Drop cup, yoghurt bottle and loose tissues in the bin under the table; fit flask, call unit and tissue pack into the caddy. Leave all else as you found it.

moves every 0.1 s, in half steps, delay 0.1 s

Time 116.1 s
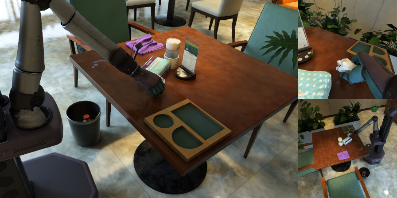C538 R521656472543586528576482438008t523532626i521558625m504553622r488548617l475552607e416557451

hold
R499470498
R497436499
R487400505
R471384513
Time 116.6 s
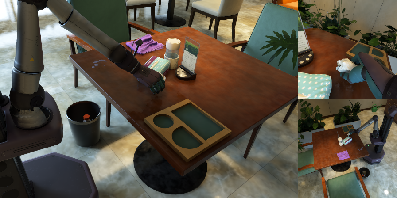C538 R521651472543586528576482438008t523532626i521558625m504553622r488548617l475552607e415556449

R442396531498500501500
R412418548
R388448563497498503500
R377470568497498503500
R370486568497496503500
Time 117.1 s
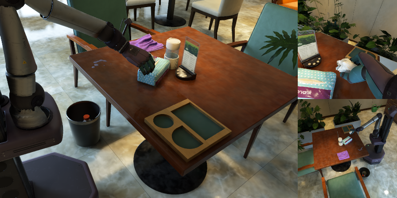C538 R506633480543586528576482438008t523532626i521558625m504553622r488548617l475552607e403553434

R367496565497496503500
R365504560497492503500
R363508556498492505500
R361512552498490505500
R361514550498490505500
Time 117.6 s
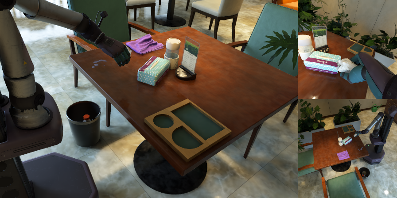C538 R479633493539588528579483441008t523532626i521558625m504552622r488548617l475552607e398552426

R361518546498488505500
R360520544498486505500
R359522542499486507500
R361522542499486507500
R361526542499486507500
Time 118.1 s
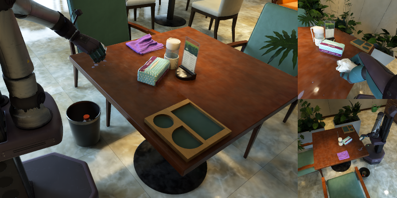C538 R451636503534589529584485448008t523532626i521558625m504552622r488548617l475552607e398552424

R364530543499484507500
R365536544499484507500
R368542547497484508500
R371550550496484506500
R377560552498482505500
